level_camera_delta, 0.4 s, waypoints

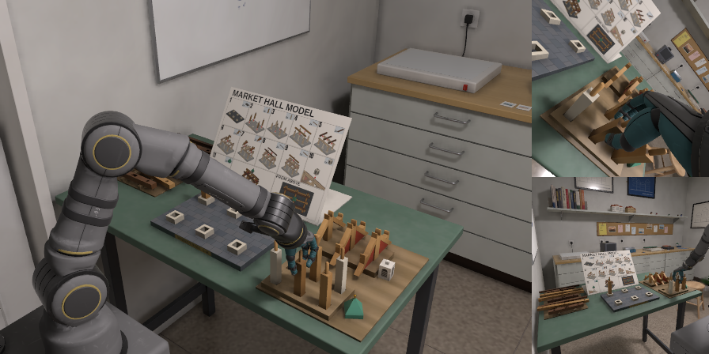R 68 710 911, 0 100 0, 62 0 79, 26, tips 13 20 104, 17 59 105, 3 59 105. Base. Camera 803, 0 48 88, 100 0 0

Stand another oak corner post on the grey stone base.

R501501500500500500490t500506500i501496500m500493500 B500500500
